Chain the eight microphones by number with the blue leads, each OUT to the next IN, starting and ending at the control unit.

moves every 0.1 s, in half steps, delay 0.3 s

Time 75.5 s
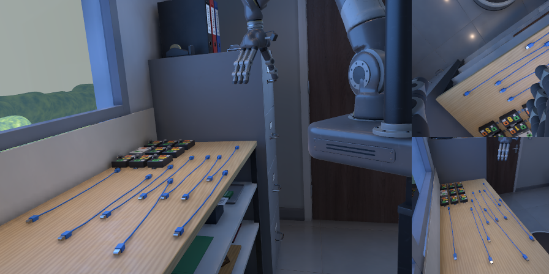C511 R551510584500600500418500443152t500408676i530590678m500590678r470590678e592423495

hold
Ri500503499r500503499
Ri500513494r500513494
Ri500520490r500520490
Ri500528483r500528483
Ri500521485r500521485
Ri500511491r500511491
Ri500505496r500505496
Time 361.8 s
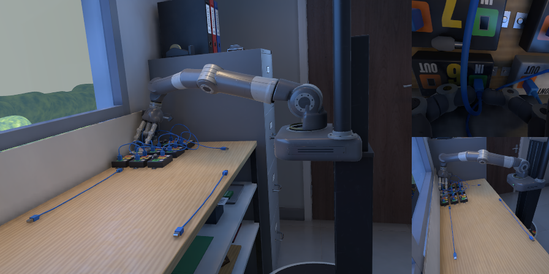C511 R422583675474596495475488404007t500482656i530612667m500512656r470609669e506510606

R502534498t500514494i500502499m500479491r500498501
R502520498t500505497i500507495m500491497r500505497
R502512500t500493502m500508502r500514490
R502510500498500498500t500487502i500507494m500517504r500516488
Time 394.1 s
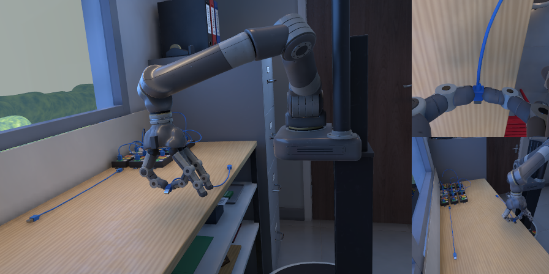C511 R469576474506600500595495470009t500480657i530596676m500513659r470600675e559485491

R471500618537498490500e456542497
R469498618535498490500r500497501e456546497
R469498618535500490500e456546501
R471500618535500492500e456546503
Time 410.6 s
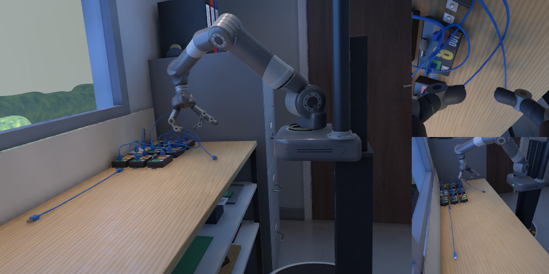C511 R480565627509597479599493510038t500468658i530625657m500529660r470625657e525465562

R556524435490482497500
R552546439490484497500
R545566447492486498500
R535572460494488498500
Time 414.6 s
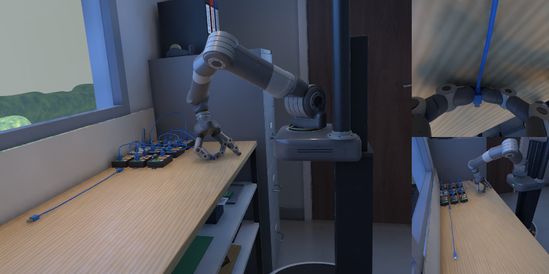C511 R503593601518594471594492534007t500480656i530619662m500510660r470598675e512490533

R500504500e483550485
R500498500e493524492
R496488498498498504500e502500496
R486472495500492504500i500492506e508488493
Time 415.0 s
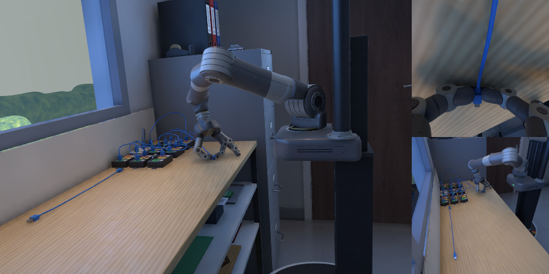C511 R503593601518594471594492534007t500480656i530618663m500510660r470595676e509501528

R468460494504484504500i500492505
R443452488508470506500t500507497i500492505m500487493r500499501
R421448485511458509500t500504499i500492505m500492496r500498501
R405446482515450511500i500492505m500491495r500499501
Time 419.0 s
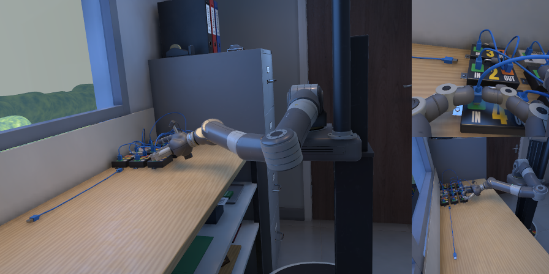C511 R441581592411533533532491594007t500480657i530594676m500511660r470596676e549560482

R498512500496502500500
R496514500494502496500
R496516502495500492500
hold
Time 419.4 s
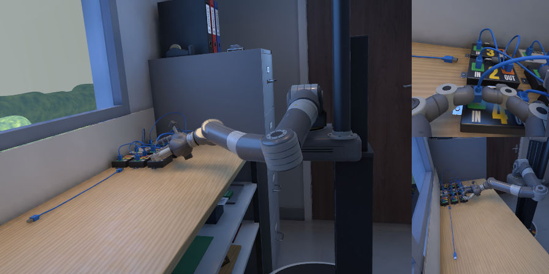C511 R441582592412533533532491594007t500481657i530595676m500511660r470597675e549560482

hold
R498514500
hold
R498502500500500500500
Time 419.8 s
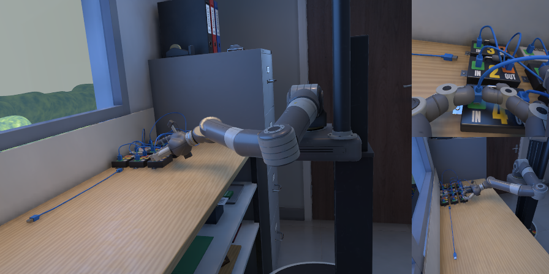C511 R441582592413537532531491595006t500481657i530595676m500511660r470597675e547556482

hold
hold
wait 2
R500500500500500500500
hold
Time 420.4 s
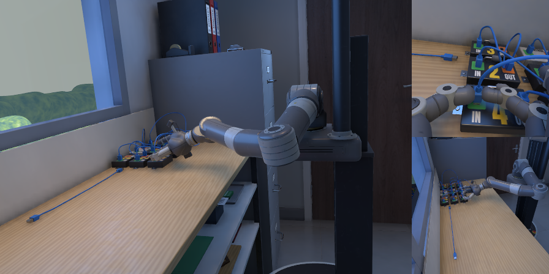C511 R441582592413537533532491594007t500481657i530595676m500511661r470597675e547556482

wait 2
R500508500498500500500t500507497m500488493r500499501
R500514500496500498500t500501499m500497499r500499500
R498516500t500499500m500501500r500499500
R498514500496502496500t500497500m500502500r500499500
Rt500496500m500503500
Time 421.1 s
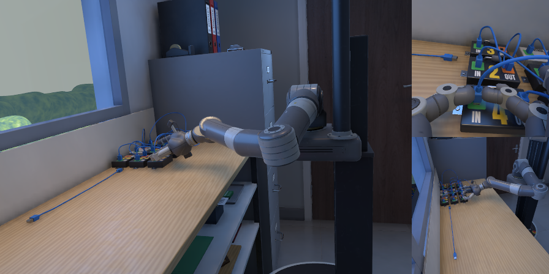C511 R441582592413537533532491594007t500481657i530595676m500511661r470597675e547556482

R500508500494502498500t500494500i500505497m500508499r500501500
R500506500492508494500t500491500i500516491m500513499r500513493
R500506498493516492500t500496500i500517491m500510499r500518490
R498502498491522489500t500499500i500516490m500505499r500518488
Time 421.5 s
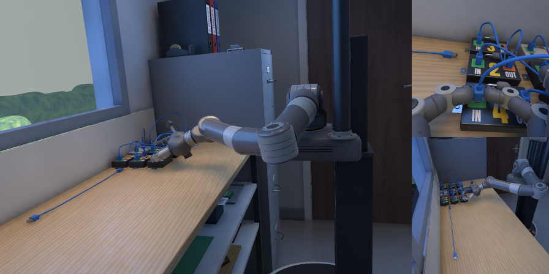C511 R441583592415541533532490594016t500476658i530596676m500516661r470600673e546554482

R500498500489526485500i500514490m500501500r500515488
R502498502489528481500i500512491r500512489
R502498502491526481500i500508493
R500498500491524483500
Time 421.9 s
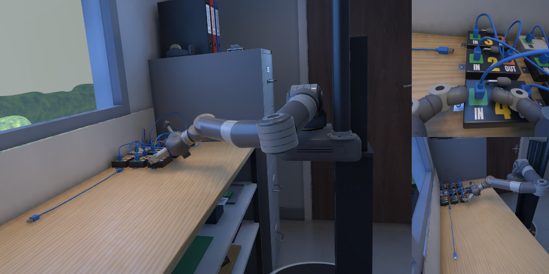C511 R441584592422549540542493590029t500472657i530614666m500525660r470617663e546540481

R498498500491522485500i500502498r500503497
R498496500491520487500r500502498e486420527
R500498500491520487500e487454521
R500500498491520485500
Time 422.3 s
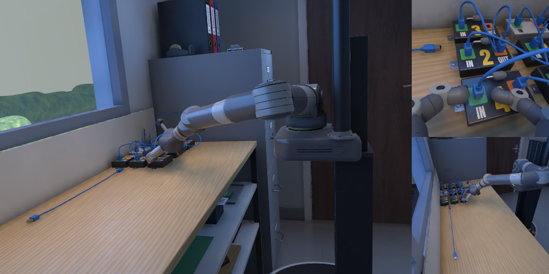C511 R441584592438561549558493581029t500473657i530623658m500525660r470624657e544516484

R500500500487522485500r500502498
R500498502483528485500
R500500502483532483500
R500500502481532483500
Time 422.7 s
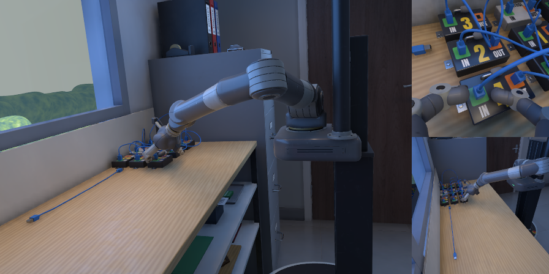C511 R441584592454572552570493571029t500473657i530625657m500525660r470624658e540509488

R500500502475540482500
R500500502467550482500
R500500502465560484500
R498498502465566488500
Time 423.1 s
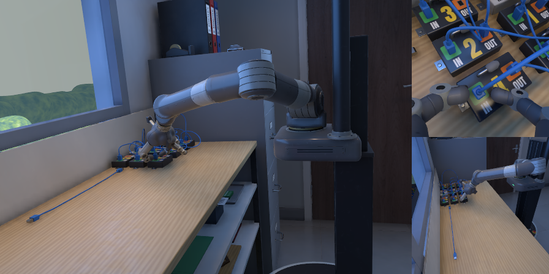C511 R442584592474582550584493555029t500473657i530625657m500525660r470623658e531508495

R498498500466572494500
R500500500470578500500
R500500498472580504500
R498500498474582506500
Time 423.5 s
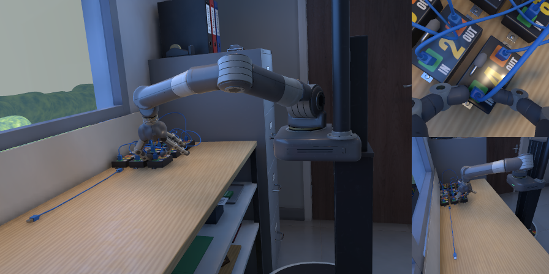C511 R442584592503594533599493512029t500473657i530625657m500525660r470623658e517502513

R498500498473586510500
R498502498475586516500
R500502498479586519500
R500502498481586521500t500500501
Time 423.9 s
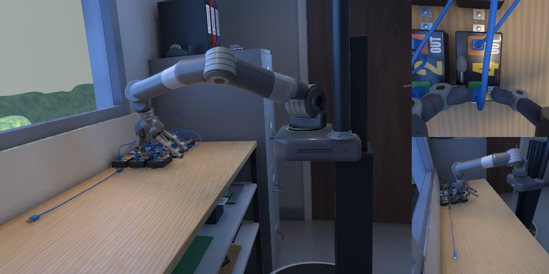C511 R442584592512599509588494453029t500473657i530625657m500525660r470623658e511496529

R498502498484586525500e521474487
R500502498490584525500
R504506500495582524500
R502506500497574522500
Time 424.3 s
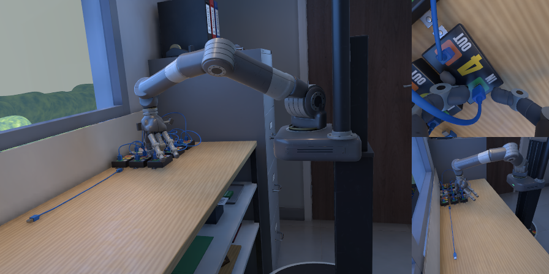C511 R441583591496600491541494409028t500474657i530625657m500525660r470623658e514489530

R500504498499560520500t500499501
R502502500501542514500
R504502502501526508500
hold
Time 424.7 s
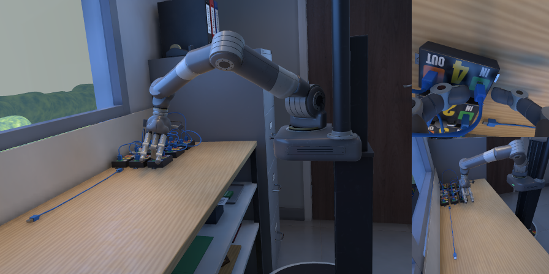C511 R441584591475597497485493401028t500474658i530625657m500525660r470623658e521486521

hold
Rt500498500
hold
hold
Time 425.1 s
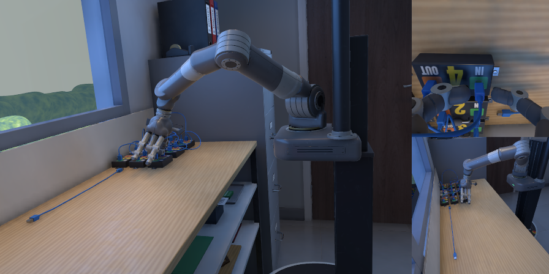C511 R441584591470595503470493405028t500474658i530625657m500525660r470623658e523487518

hold
R502498502t500497501
hold
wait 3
Rt500500501m500498500r500501499
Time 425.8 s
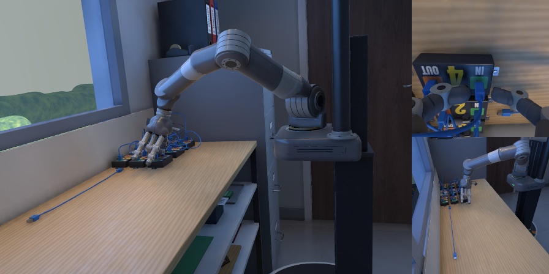C511 R441583591470595503470493405028t500473658i530625657m500525660r470623658e523487518

Rt500505500m500495500
Rm500495500
Rt500505500m500495500r500502498
Rm500495500
Rt500503500m500495500
Rt500503499m500495500
Rt500504499m500495500
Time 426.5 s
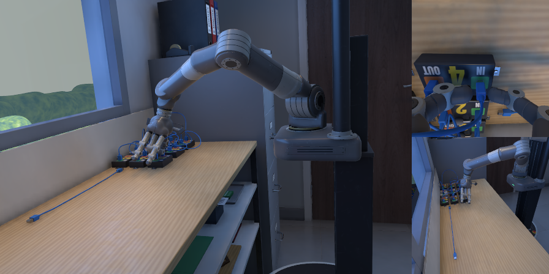C511 R441583591470595503470493405018t500478658i530625657m500519660r470622659e523487518

Rt500504500m500500499
Rt500501500m500501500
Rt500506496i500498502m500489494r500502498
Rt500514491i500494506m500474484r500498501
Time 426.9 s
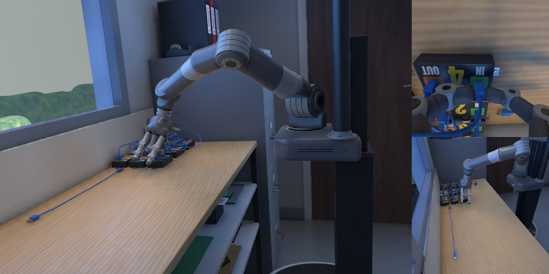C511 R441583591470595503470493405010t500481658i530625657m500515661r470622660e523487518

Rt500522485i500493506m500464473r500495504
R500496502t500523485i500492506m500464472r500493505e498506498
R500492500i500492506r500495504
R500482502t500523484i500492506r500497502
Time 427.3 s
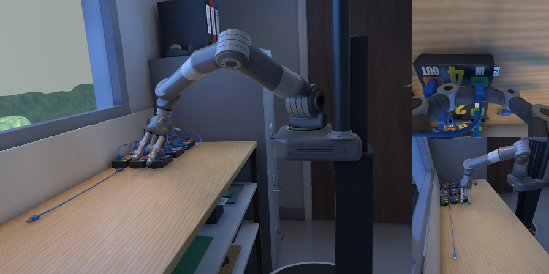C511 R441584591470595502470493405006t500483657i530620661m500512659r470616664e523487518

R500468504t500524484i500492505m500464471r500499501
R499452516i500492505m500463471
R496442528i500492505r500497502
R493444550t500524483i500492505r500498501
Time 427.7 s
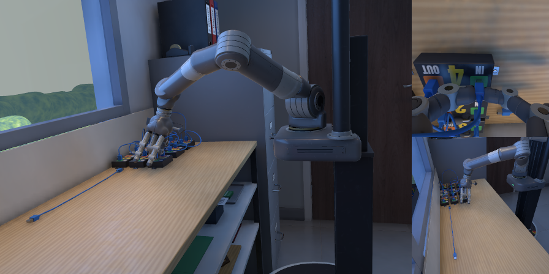C511 R441580592470595503470493405006t500483658i530610668m500512660r470610669e524486518

R490454569i500493504m500463470
R488472587r500499501
R486486599498498500500r500496502e455506575
R485496605e453514583
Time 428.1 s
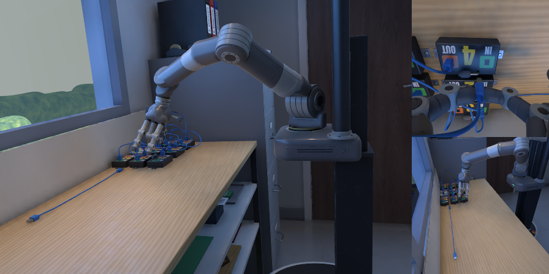C511 R440569600470595503470493405006t500483658i530602673m500512660r470607671e522481526

R485500609i500498501r500499501e457516585
R485500607500498500500r500497501e462518590
R485498607r500498501e466520594
R485500607r500502498e472522594
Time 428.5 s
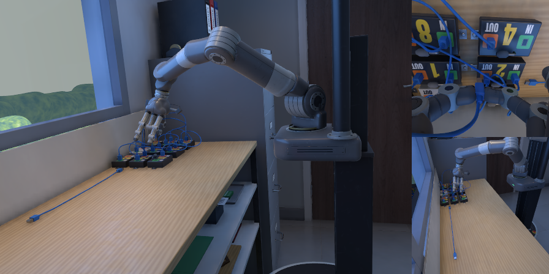C511 R437566622470596501471492405006t500483658i530599675m500512660r470603673e513483544

R485500607500500502500e476524599
R485500607e482528603
R485500609500498502500e487532605
R485500607e493538610
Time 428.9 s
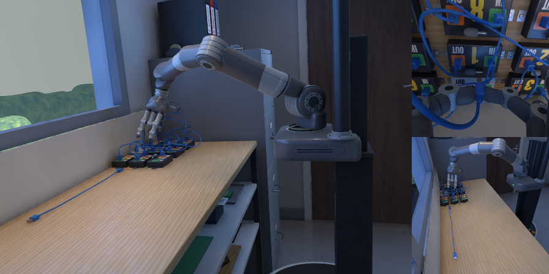C511 R434566649471596500472492404006t500483658i530597676m500512660r470600675e506488566

R485500607
R488506599500500502500
R488512589
R487522573500500502500
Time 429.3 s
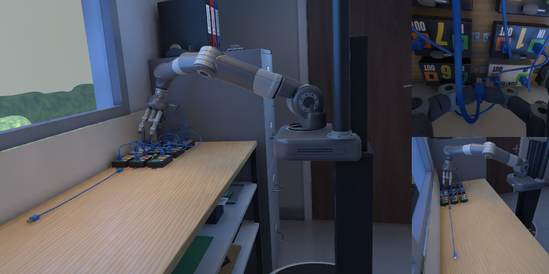C511 R431566673471596500473491404006t500483658i530597676m500512660r470601675e506497591

R491532556
R494534536500498502500
R495526516
R498514506
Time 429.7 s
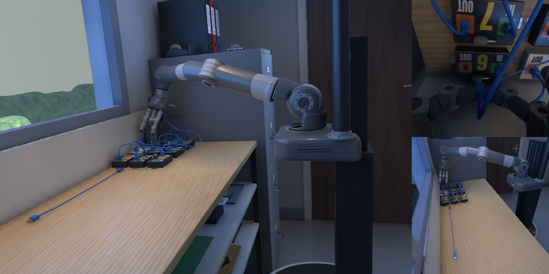C511 R429570688471596499473491404006t500483658i530597676m500512660r470601675e510508613

R498504500
hold
hold
hold
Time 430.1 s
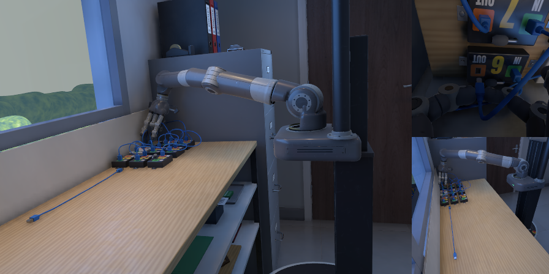C511 R428575692470596498474490404006t500483658i530597676m500512660r470601675e511512616

R500508500
R500516500
R498526500
R498530498
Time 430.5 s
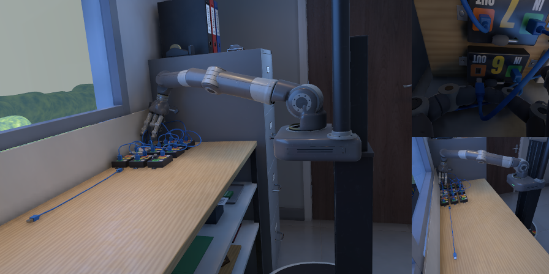C511 R428576692470595499474491404006t500483658i530597676m500512660r470601675e511512616

R500528500
R500520500
R502512500
R500512500
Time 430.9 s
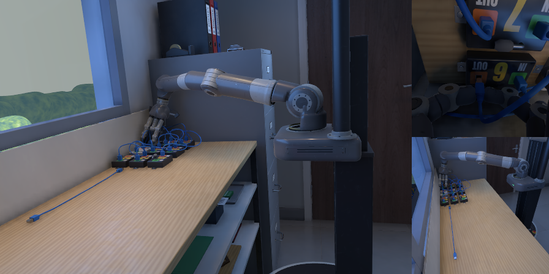C511 R428582692470595498474490404006t500483658i530597676m500512660r470601675e510514615

hold
hold
R500514500
R500520500
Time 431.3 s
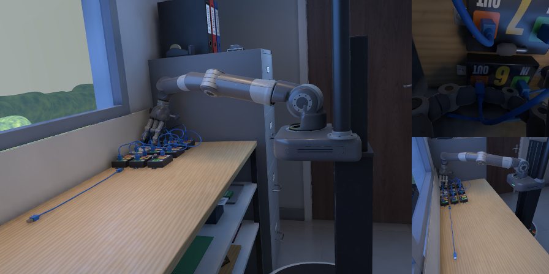C511 R428583692470595499474491404006t500483657i530597676m500513660r470601675e509514615

hold
hold
R500512500t500521486i500502499m500466474r500508495
R500508500t500511493i500513493m500481487r500515490
R500506500t500498499i500517490m500500498r500521485
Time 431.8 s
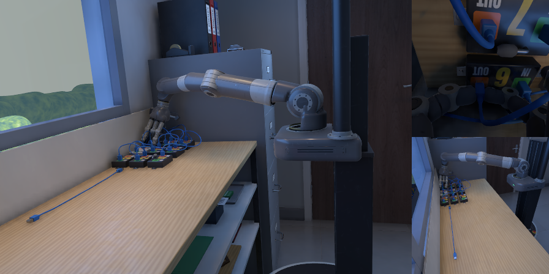C511 R428584692470595499474491404006t500483657i530597676m500513660r470601675e509515614

R500504500t500493500i500523484m500508500r500517487
R500494500502500500500t500493501m500509501
R500484500504500500500t500494501i500508494m500509501
R500480498t500497501i500505496m500503501r500505496
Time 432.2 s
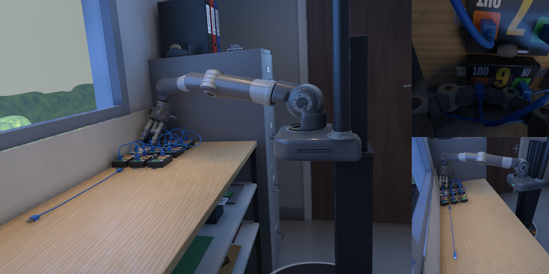C511 R428584692470595499474491404011t500481657i530615666m500515659r470618663e509515614

R500486500502500500500t500499500i500503497
R500494502m500499500
Ri500502498m500499500
Rt500501501
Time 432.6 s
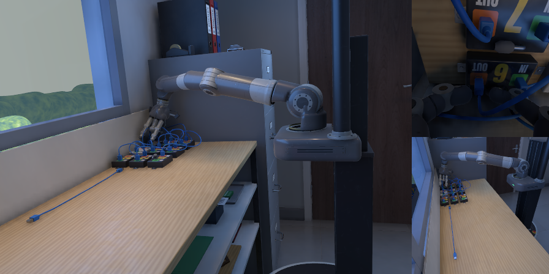C511 R428581692470595501474493404023t500476658i530624658m500522660r470623658e508513613

hold
Rt500504501i500502498m500495500
R502500498t500505500
R504500498m500495500
Rt500504500m500495500
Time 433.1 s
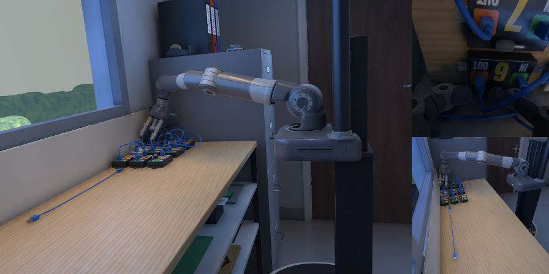C511 R428580692470595501474493404018t500478658i530622659m500519660r470625657e509513613

Rt500503500m500495500
Rt500504500m500495500
Rt500504500m500495500
Rt500503498m500494497r500499501
